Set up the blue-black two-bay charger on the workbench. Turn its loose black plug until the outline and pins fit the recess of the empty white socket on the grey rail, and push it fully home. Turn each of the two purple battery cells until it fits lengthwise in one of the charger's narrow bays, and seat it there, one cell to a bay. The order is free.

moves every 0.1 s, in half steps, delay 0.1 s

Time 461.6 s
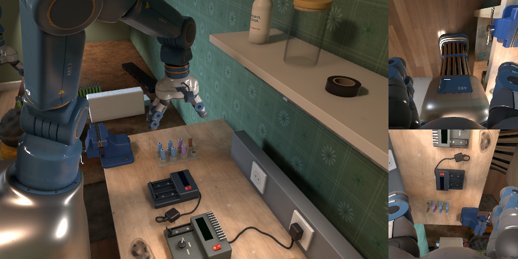C533 R489600421500600500406500465115t500428616i515570617m485570617e453516360 L347602477500600500593500536115t500572616i515429617m485429617e330516409

hold
R500502506501508501500t500505500i500494500m500494500
R499506513504520501500t500511500i500488500m500488500
R498510526506536503500t500511500
R495516540509556505500t500510499i500490499m500490499
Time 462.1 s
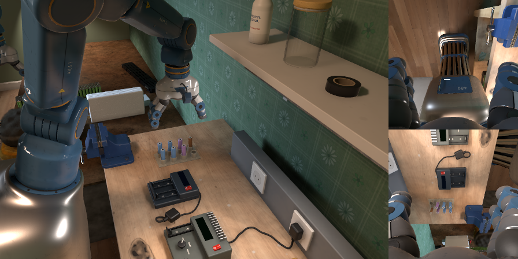C533 R489601423499600502403500475105t500435617i515563618m485563618e453515361 L347602477500600500593500536115t500572616i515429617m485429617e330516409

R494520550510570507500t500510499i500490499m500490499
R494524552511576508500t500511500i500489500m500489500
R494526552513578510500t500511500i500488500m500488500
R493524551513576510500t500512500i500488500m500488500
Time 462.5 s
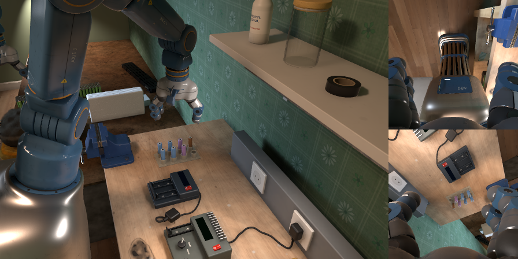C533 R488605433497599510402495521085t500445616i515553617m485553617e453511372 L347602478500600500593500536115t500572616i515429617m485429617e330516409

R491526553513576510500t500511500i500488500m500488500
R493528554513576512500t500512500i500488500m500488500
R494530555512576514500t500512500i500488500m500488500
R494532555510576513500t500512500i500488500m500488500
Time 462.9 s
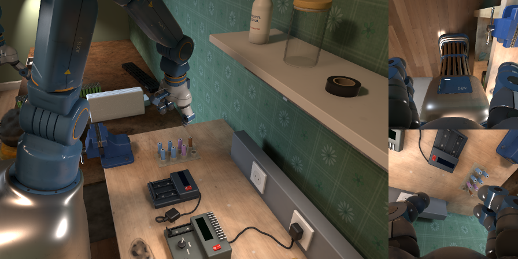C533 R487611445498598520431484570061t500457616i515540618m485540618e454509385 L347602477500600500593500536115t500572616i515429617m485429617e330516409

R494536555510576513500t500513500i500488500m500488500
R493538557510578513500t500513500i500488500m500488500
R491542558509578511500t500509497i500493498m500493498
R490546560509578511500t500503500i500497500m500497500
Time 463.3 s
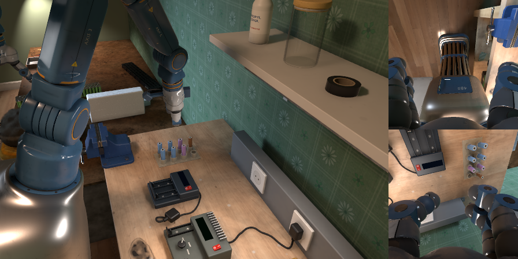C533 R485619457503596527484473595035t500471616i515528618m485528618e455509400 L347602477500600500593500536115t500572616i515429617m485429617e330516409

R491548561510576510500t500504499i500497499m500497499
R491550561513576507500t500512495i500490496m500490496
R490554562516576507500t500501500i500498500m500498500
R490558565517576505500t500505498i500496499m500496499
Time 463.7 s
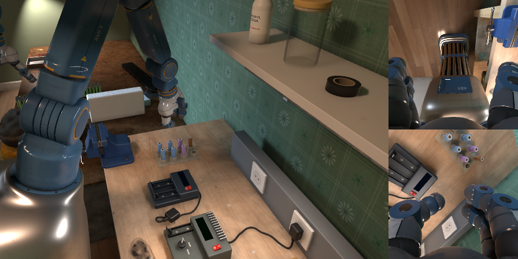C533 R483632472514594531548466581018t500480614i515521616m485521616e456513420 L347602477500600500593500536115t500572616i515429617m485429617e330516409

R492564567520574502500t500508496i500493497m500493497
R492566567523572502500t500496502i500502501m500502501
R491570564528572502500
R490572565533572501500
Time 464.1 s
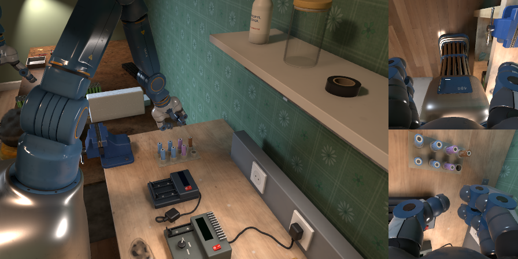C533 R481646487529590533584459537013t500483613i515518615m485518615e452523443 L347602478500600500593500536115t500572616i515429617m485429617e330516409

R490572565537568499500t500496502
R489570564540562499500
R493558551535550498500
R494540535525532499500
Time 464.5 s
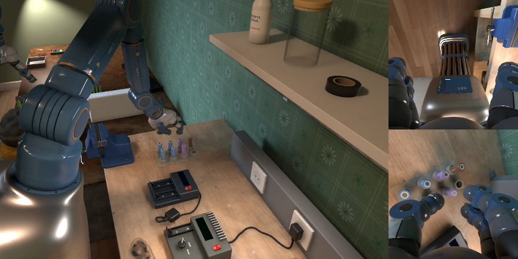C533 R479662501547580537588457481023t500477616i515522617m485522617e450541461 L347602478500600500593500536115t500572616i515429617m485429617e330516409

R495522520516518501500
hold
hold
hold
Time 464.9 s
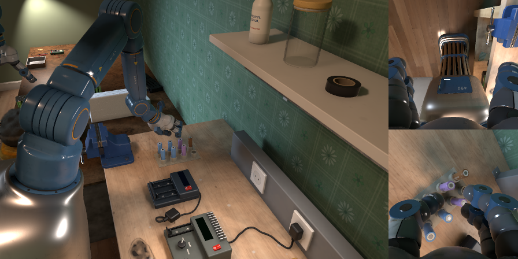C533 R479666504552577538585460466023t500476616i515522617m485522617e449549466 L347602477500600500593500536115t500572616i515429617m485429617e330516409

hold
R504504504
R510510510501500499500
R519518518
R523526525
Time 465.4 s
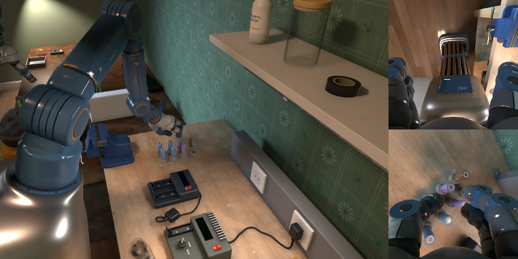C533 R480667505552576539585460466023t500476616i515522617m485522617e449551466 L347602477500600500593500536115t500572616i515429617m485429617e330516409

R523532522
R517532517
R510532510
R504530504
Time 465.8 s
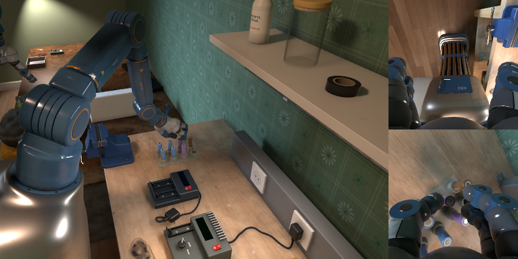C533 R484673510552576539585459466023t500476616i515522617m485522617e450558469 L347602478500600500593500536115t500572616i515429617m485429617e330516409

R500522500
R499514499
R500506500
hold
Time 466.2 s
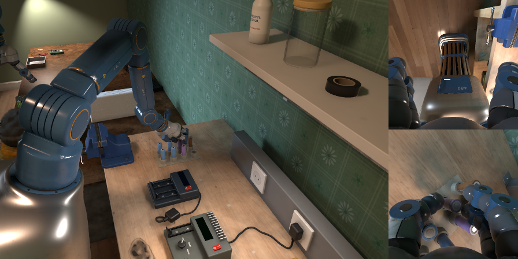C533 R485679511552576539585459466023t500476616i515522617m485522617e451563470 L347602478500600500593500536115t500572616i515429617m485429617e330516409

hold
Rt500503500i500498501m500498501
Rt500505500i500496501m500496501
Rt500505500
Rt500506500i500494500m500494500
Rt500501499i500498499m500498499
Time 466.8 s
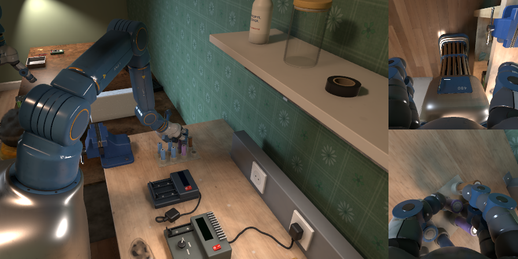C533 R485679511552576539585459466017t500480616i515520618m485520618e451563470 L347602478500600500593500536115t500572616i515429617m485429617e330516409

Rt500504498i500496498m500496498
Rt500505497i500495497m500495497
Rt500506497i500495498m500494498
Rm501495498
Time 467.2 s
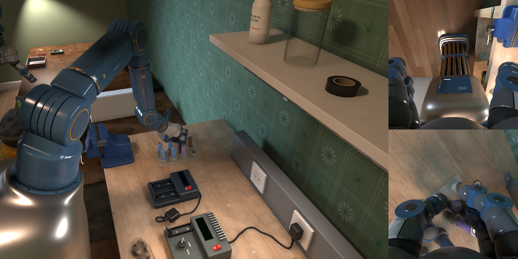C533 R485679511552576539585459466011t500483615i515516617m484517617e451563470 L347602478500600500593500536115t500572616i515429617m485429617e330516409

hold
Rm502494497
hold
hold
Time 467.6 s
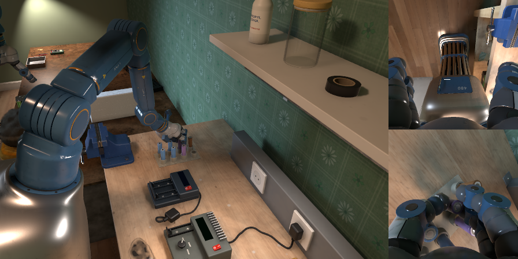C533 R485679511552576539585459466008t500484615i515512615m484517618e451563470 L347602478500600500593500536115t500572616i515429617m485429617e330516409

R501488499
R500472497
R499450499
R500434497
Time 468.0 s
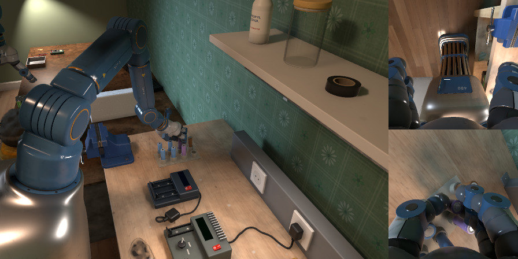C533 R485677511552576539585459466008t500484615i515512615m484517617e451561470 L347602478500600500593500536115t500572616i515429617m485429617e330516409

R501428493499500501500
R501434482496504504500
R498456459492508511500
R497480434488512519500
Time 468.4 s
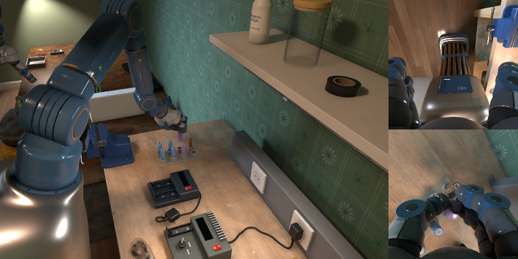C533 R485662509551577537585460466008t500484615i515512615m484517617e449547464 L347602478500600500593500536115t500572616i515429617m485429617e330516409

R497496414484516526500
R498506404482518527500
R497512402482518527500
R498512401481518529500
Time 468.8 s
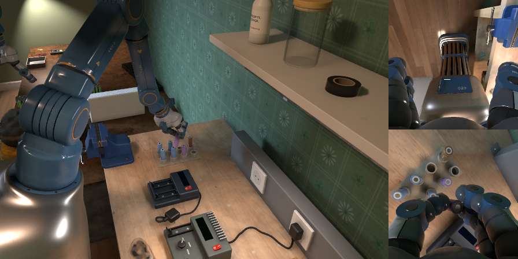C533 R484660491540589523587471460008t500484615i515512615m484517617e452538457 L347602477500600500593500536115t500572616i515429617m485429617e330516409

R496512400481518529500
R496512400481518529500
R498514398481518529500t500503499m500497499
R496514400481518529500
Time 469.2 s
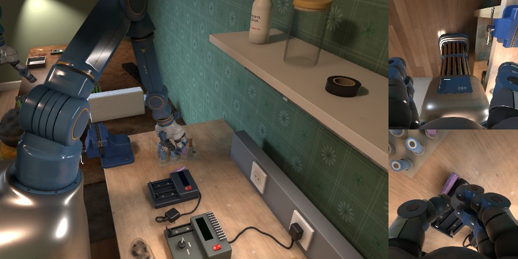C533 R483663472524597508586482453004t500486614i515512615m485513616e454536454 L347602478500600500593500536115t500572616i515429617m485429617e330516409

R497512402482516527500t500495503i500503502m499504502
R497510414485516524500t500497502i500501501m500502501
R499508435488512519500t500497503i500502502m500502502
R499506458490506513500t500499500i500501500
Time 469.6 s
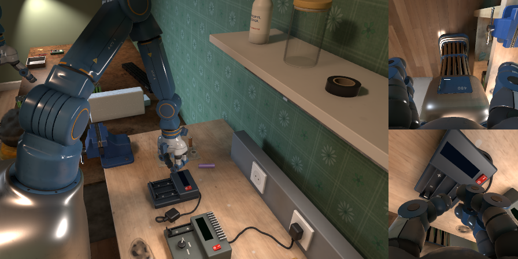C533 R483666449501600492581494442005t500486615i515513616m485513616e457538455 L347602478500600500593500536115t500572616i515429617m485429617e330516409

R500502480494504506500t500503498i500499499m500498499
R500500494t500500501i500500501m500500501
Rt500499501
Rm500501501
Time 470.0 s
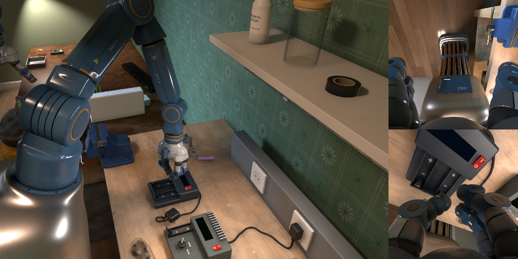C533 R483666443495599488579496439005t500486614i515513616m485513617e458540456 L347602478500600500593500536115t500572616i515429617m485429617e330516409

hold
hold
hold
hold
